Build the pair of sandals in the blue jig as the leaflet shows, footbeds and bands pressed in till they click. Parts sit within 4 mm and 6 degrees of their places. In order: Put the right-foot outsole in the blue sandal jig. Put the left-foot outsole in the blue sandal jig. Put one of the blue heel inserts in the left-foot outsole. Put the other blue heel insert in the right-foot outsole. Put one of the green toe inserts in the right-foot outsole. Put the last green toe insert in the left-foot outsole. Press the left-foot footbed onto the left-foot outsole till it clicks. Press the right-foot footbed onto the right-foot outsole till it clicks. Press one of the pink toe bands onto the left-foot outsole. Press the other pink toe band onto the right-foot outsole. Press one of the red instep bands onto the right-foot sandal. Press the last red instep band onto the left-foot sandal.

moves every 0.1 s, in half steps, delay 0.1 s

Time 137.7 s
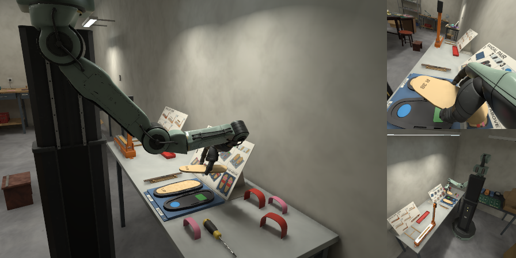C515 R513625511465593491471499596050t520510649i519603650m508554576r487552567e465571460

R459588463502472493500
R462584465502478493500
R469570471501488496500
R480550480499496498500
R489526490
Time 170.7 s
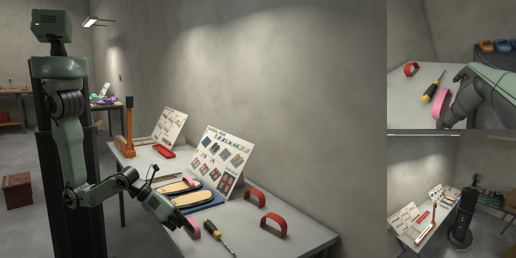C515 R492646449559574533549500413074t519493649i520619650m508552590r487549580e374646493

hold
hold
R502502499
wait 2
R501502502
R508512508
R518524514499498502500
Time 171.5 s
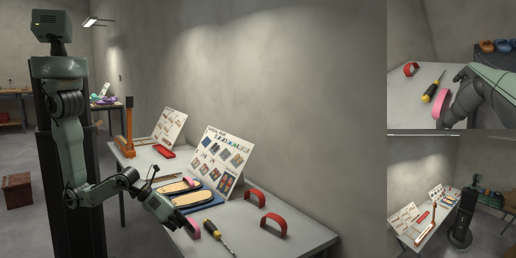C515 R493647450559574533549500413074t519493649i520619650m508552590r487549580e374646493

R523532515
R523530515500500500500
R520526513
R515520510
R507510504
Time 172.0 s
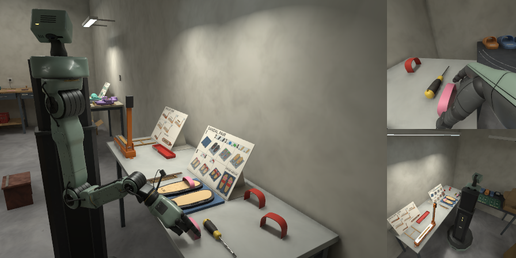C515 R499654453558575533550500413074t519493649i520619650m508552590r487549580e375646492

hold
R500500500
Rt500503500i500498500
Rt500507500i500494500
Rt500510500i500492500
Rt500510500i500490500
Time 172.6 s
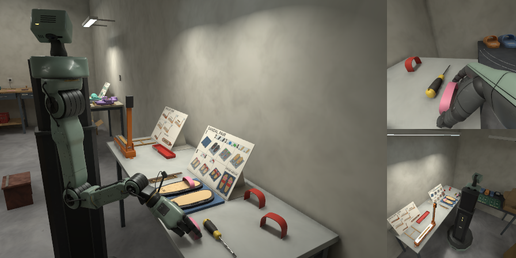C515 R500655454558575533550500413067t519498649i520614650m508552590r487549580e375646493

Rt500504500i500497500
Rt501516501i501484501m500500497r500500497
Rt502530500i502471500m500499496r500500496
Rt502537498i503464499
Rm500500496r500500497
Rt501538497i502462497m500500496r500500497
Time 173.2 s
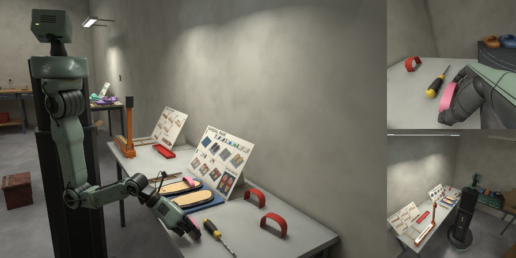C515 R500655454558575533550500413059t520503649i520610650m508552586r487549576e375646493

Rm500500496r500500497
Rm500500496r500501497
Ri503463497m500500496r500501497
R500490500
R500470500m500501497r500501497
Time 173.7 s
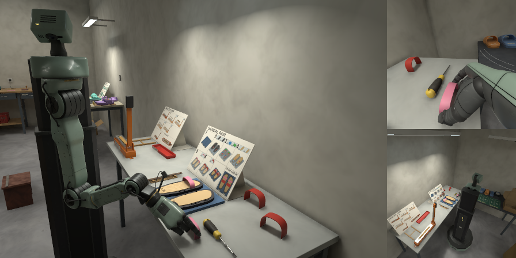C515 R500655454558575533550500413059t519503649i519609650m508552580r487549571e375646492

R502456508
R506456521
R511458542501500498500m500501499r500501498
R516460568503500495500
R519462584503500497500
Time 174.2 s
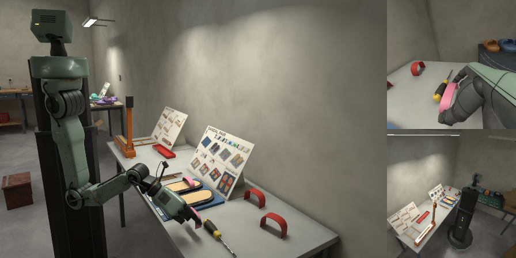C515 R501645459558574533549500413059t519503649i519609650m508553577r487551568e378646491

R520466590
R521472592504498501500
R519480594
R517488595504498501500
R517500595504498501500
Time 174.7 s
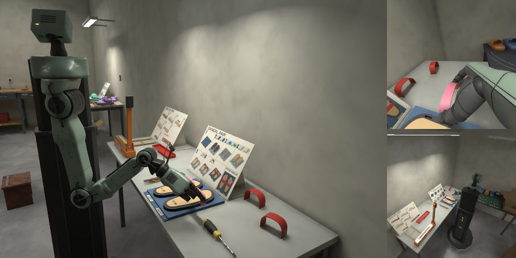C515 R506637484559573535549502413060t519503649i519609650m508554576r487551567e383646493

R515514593505498503500
R513528588
R510536568501498502500
R505538542501498502500
R501528520
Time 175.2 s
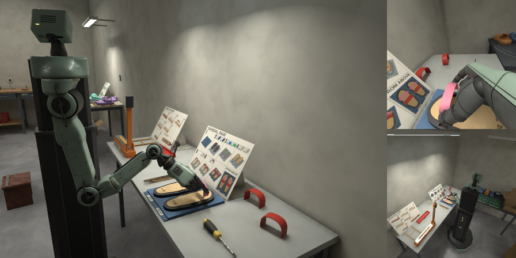C515 R510643509558573537550504413060t519503649i519609650m508554576r487551567e386645497

R500514506
R500502500
hold
hold
R502504499498500501500
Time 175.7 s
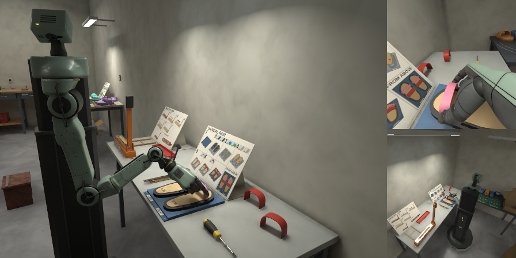C515 R510645510557573537550505414060t519503649i519609650m508554576r487551567e385645497

R502508499494500502500
R502508499492500502500
R502510499494502502500
R502514499
R500516500
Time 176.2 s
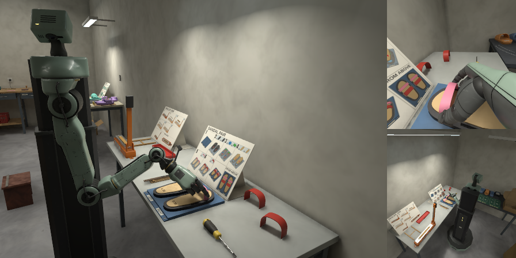C515 R511648510557575534549502413060t519503649i519609650m508554576r487551567e386645497

R500510500
hold
R500500500
hold
R499502498
R500510500
R501520502
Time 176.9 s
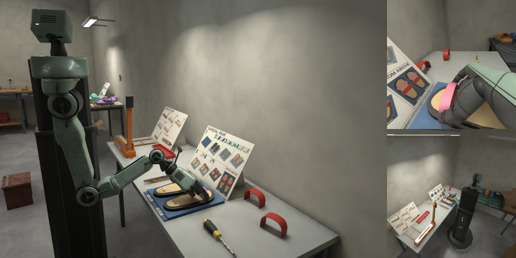C515 R511650510557575534549502413060t519503649i519609650m508554576r487551567e385645497

R503524503
R505524503
R505524503
hold
R502510501499500502500
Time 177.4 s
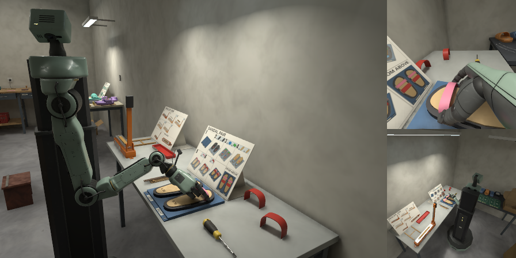C515 R511652510558575534549501413060t521502649i520609650m508554576r487551567e384645497

R500500500
R500496500
R500492500
hold
hold
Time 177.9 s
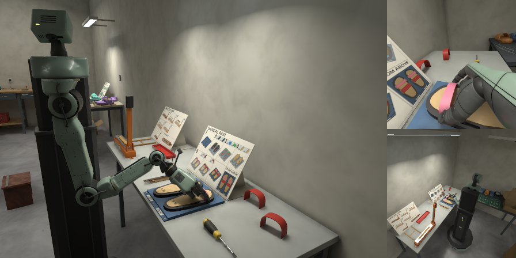C515 R511651510557575533549501413060t519502649i519609650m508554576r487551567e384645497

Rt503538496
hold
hold
hold
R498498499
Rt503537497i503465497
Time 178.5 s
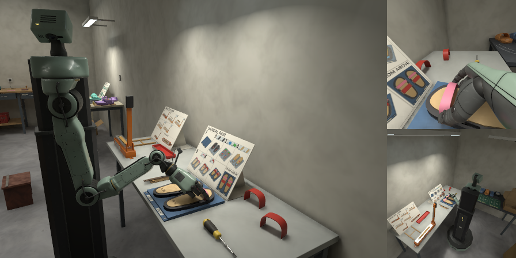C515 R511651510557575533549501413060t520503649i519609650m508554576r487551567e384645497

Rt503536498i503466498
R500498500
Rt502535498i502467498
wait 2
Rt502537498i503465498
hold
R500502500
R500508500t502533498i503469499
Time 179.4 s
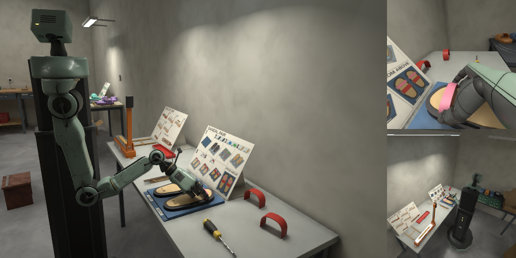C515 R511651510557575533549501413060t520502649i519609650m508554576r487551567e384645497

Rt501514501i501487501
Rt500499500i499500500
Ri499500500
Ri499501500
Rt501500500i500501500
Rt500499500i500502500
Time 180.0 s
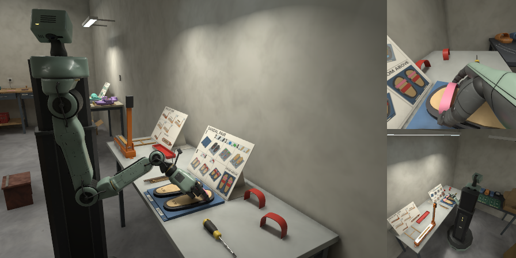C515 R511652510557575533549501413068t520497649i519615650m508554576r487551567e384645497

Rt500496500i500504500
Rt500496500
Rm500499504r500499504
Ri501500500m500499508r500497507
Ri501500500m500498509r500497508
Ri501501500m500500507r500499507
Rm500500505r500500505
Rm500501504r500500504
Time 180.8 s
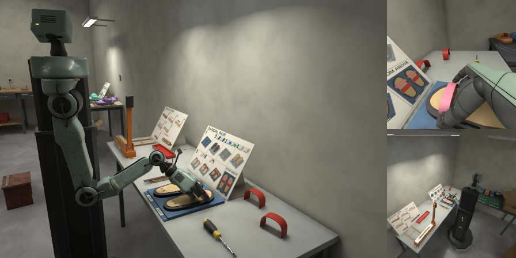C515 R511652510557575533549501413069t520495649i519616650m508552586r487548576e384645497

R498500499
R488486493
R476470488t500498500i500502500
R475460484
R481456484i500502500
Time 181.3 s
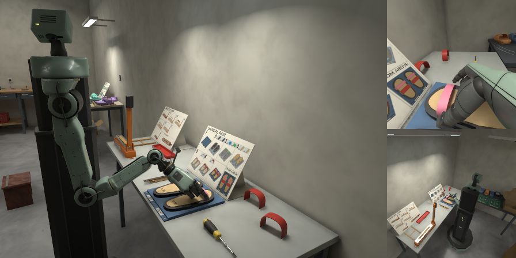C515 R508649509557575533549501413071t520495649i520617650m508553589r487548579e383646496

R502458477t500499500
R524460467
R545468453
R558480439501498498500
R567490432501496498500
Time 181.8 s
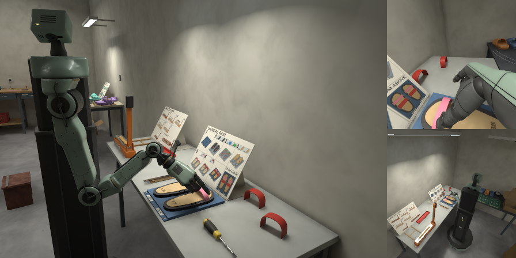C515 R511638500557575533550501413074t520493649i520619650m508553589r487548579e390645496

R572498431501494498500
R577502432501490496500
R577506432499488496500
R577506434499488498500
R577508434499490498500
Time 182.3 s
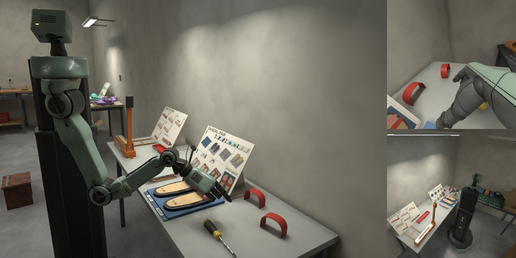C515 R534637480555574540558501419074t520493649i520619650m508553590r487548579e409639488

R577508434499490498500
R578510435498488499500
R580510435498490499500
R580510435498492499500
R576510438498494501500
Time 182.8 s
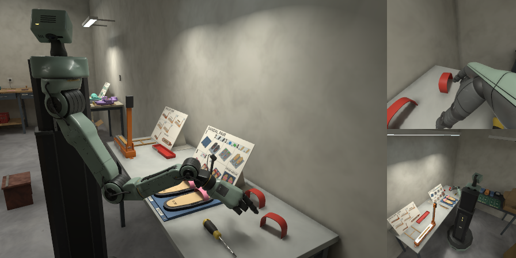C515 R555640462550574545567501426074t520493649i520619650m508553590r487548579e428628477

R573512441
R564512454
R549512466
R528510482
R511504495
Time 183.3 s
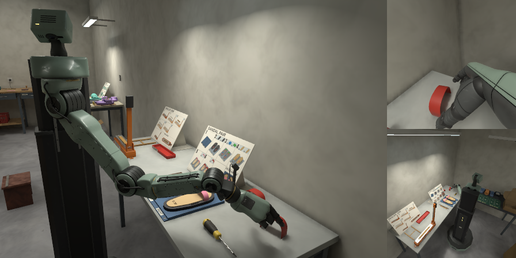C515 R572642449548574546569501427074t520493649i520619650m508553590r487548579e441615470

hold
hold
hold
hold
R501502502
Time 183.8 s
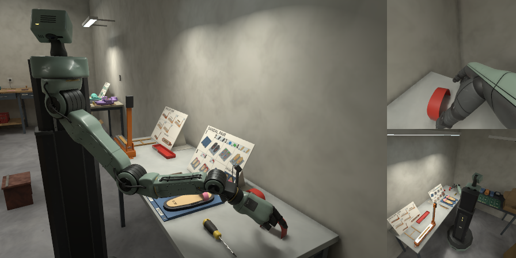C515 R573643449549574546568500427074t520493649i520619650m508553590r487548579e441615470

R501502502
hold
hold
R511516511
R520532521
R525538524
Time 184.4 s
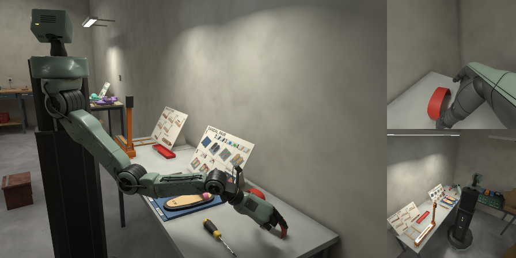C515 R574644450549574546568500427074t520493649i520619650m508553590r487548579e442615470

R525536522
R520530521
R515522517
R508512508
hold
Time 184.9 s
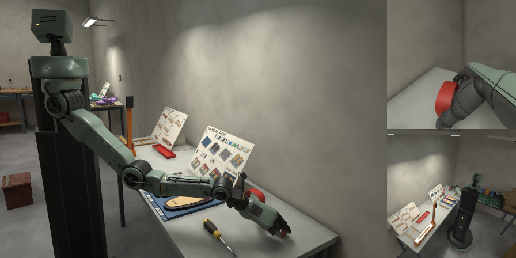C515 R580654456549574546568500427074t520493649i520619650m508553590r487548579e447611473

hold
Rt500501500
Rt500505500i500497500
Rt500508500i500493500
Rt500510500i500491500
Rt500504500i500491500
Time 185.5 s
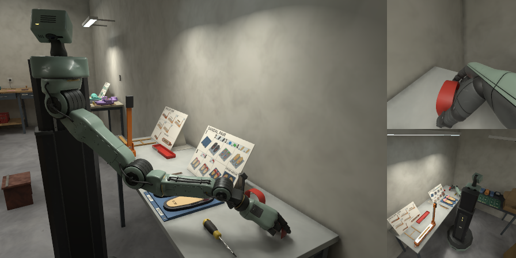C515 R581654456549574546568500427067t520498649i520615651m508553590r487548579e447611473

Rt500499500i500501500
Rt500513501i500489501m500500498r500500499
Rt501529500i502476501m500499496r500500496
Rt502538497i503463498
Rm500500496r500500496
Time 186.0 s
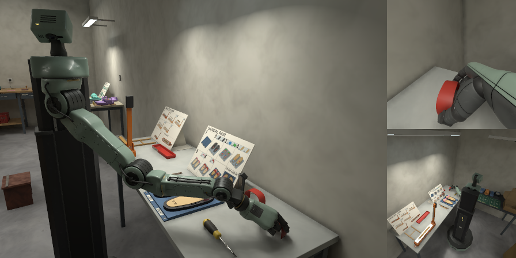C515 R581654456549574546568500427060t520503649i520611650m508553588r487548578e447611473

Rt501536497i502462498m500500496r500500497
Ri502462497m500500496r500500497
Rm500500496r500501497
Rt502536497m500500496r500501497
hold
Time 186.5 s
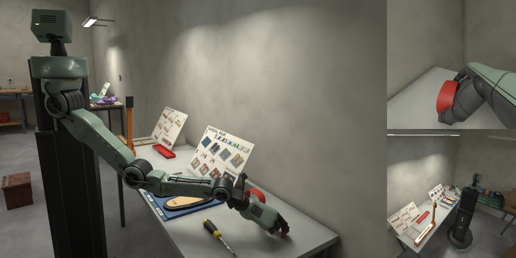C515 R581654456549574546568500427058t520504649i519610650m508552581r487548572e447611473

R500490500m500500497r500501497
R500468500
R491458505m500501498r500501498
R473462514
R454472523t501536497m500502499r499502499
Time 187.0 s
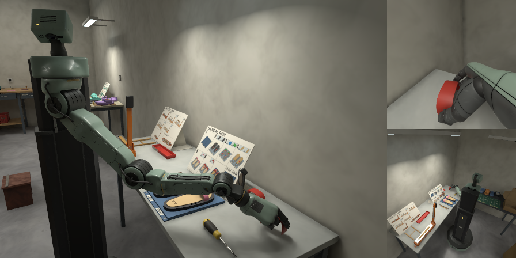C515 R580648456549574546568500427059t520504649i519610650m508553577r487550569e446612473

R441476528501500498500
R436480532
R429480536502502499500
R422480540504504499500
R414480542503506497500
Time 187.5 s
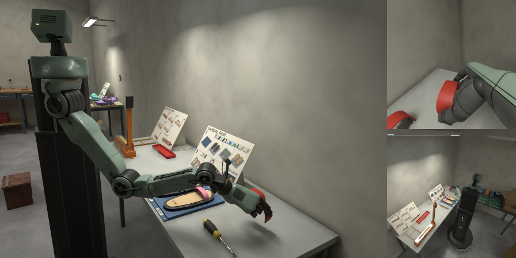C515 R564641464551573545567499426059t520504649i519610650m508554576r486552567e432626479

R409480545501508498500
R407480548502508499500
R407482548502508501500
R407482546502508501500
R407484548501506502500
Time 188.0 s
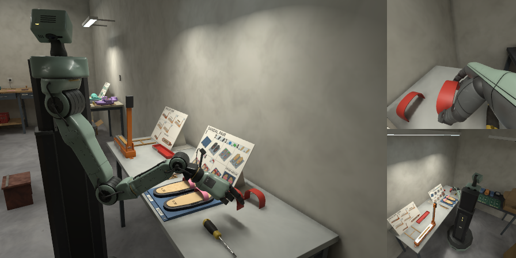C515 R539635476556572541560499420059t520504649i519610650m508554576r486552567e411638487

R407486548499506502500
R407488548499508502500
R410496549499508504500
R414508550498508507500
R423524554498506507500
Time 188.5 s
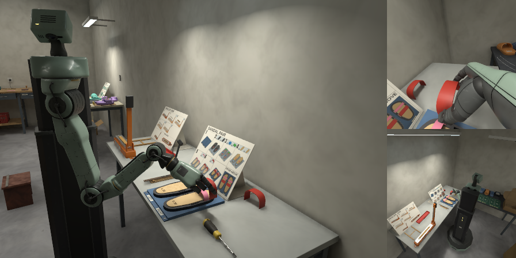C515 R513632489559573536553499415059t520504649i519610650m508554576r486552567e392644494

R435544557498504507500
R451552550
R471548537501500502500
R485534523
hold
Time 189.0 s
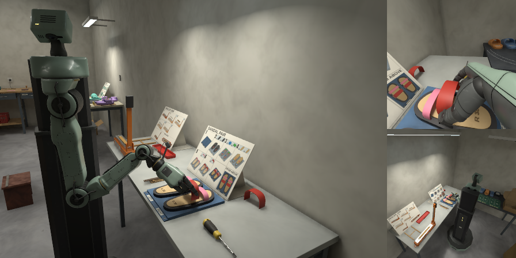C515 R497643503557576532549499413059t520504649i519610650m508554576r486552567e373646494

R500504500
hold
hold
hold
R502508501
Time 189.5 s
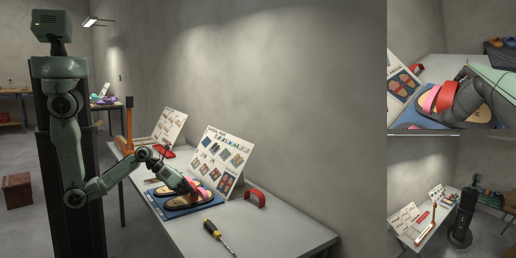C515 R497644503557576532549500413059t520504649i519610650m508554576r486552567e373646494

R504516501501500498500
R502520499t500536497i504462498
R500518500
R500510500
hold
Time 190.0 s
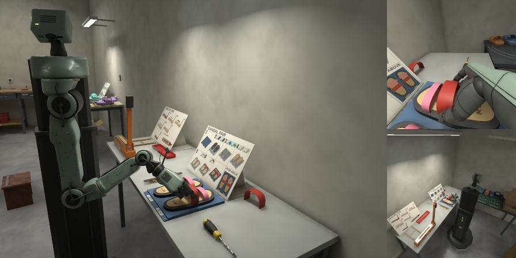C515 R498648503558575533549500413059t519504649i520610651m508554576r486552567e371646494

hold
hold
hold
R500498500
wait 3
R500510500
R502520499
